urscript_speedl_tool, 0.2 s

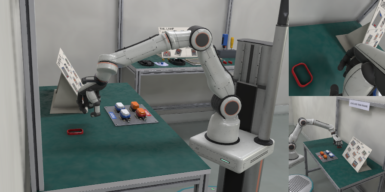R -232 603 1523, 5 100 -4, -67 6 74, 29, tips 23 32 154, 23 101 157, 9 62 105, -14 57 93, -31 55 84. Base. Camera 1459, 1 31 95, 100 -4 0

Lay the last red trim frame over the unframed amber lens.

speedl(in_tool([0.140, -0.043, 0.002, 0.04, 0.00, 0.67]), a=5)
rq_move(201)
set_thumb([0.000, 0.000, 0.000])
set_index([0.000, 0.000, 0.000])
set_middle([0.000, 0.000, 0.000])
set_ring([0.000, 0.000, 0.000])
set_little([0.000, 0.000, 0.000])
set_base([0.000, 0.000, 0.00])
